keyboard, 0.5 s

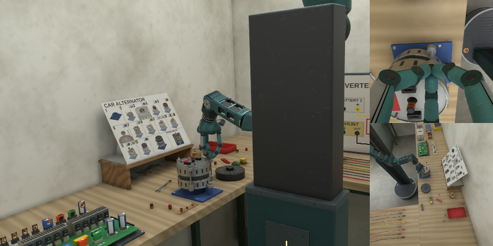R 80 400 1454, 0 100 0, 28 0 -96, 4, tips 0 -10 153, 9 5 153, -9 5 153. Base. Camera 552, -1 18 98, 100 6 0

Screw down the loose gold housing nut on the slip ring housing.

> f7 s1 e49
